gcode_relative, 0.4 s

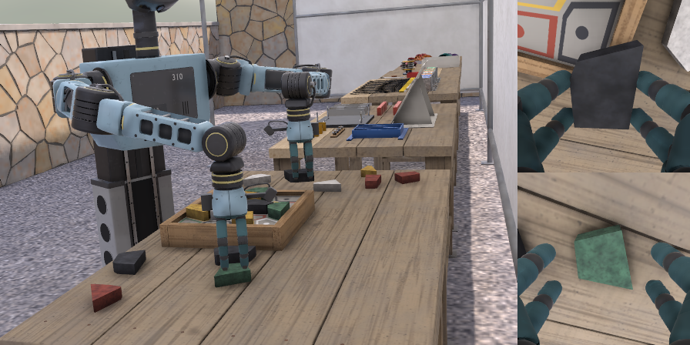R 616 -201 54, 0 0 -100, 79 -61 0, 77, tips 19 -47 131, 19 46 131, -19 47 131, -19 -47 131. L 383 224 111, -1 1 -100, -74 67 1, 48, tips 19 32 131, 19 -33 131, -19 -33 131, -19 30 131. Base. Camera 1558 -927 464, -74 63 -21, 66 75 -7

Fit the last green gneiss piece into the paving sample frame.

T1 G91 G1 X0.1 Y-0.3 Z-0.1 A0.0 B0.0 C0.0 S77.4
T2 G91 G1 X-4.9 Y-29.0 Z-6.9 A-0.3 B-0.3 C-7.6 S33.7
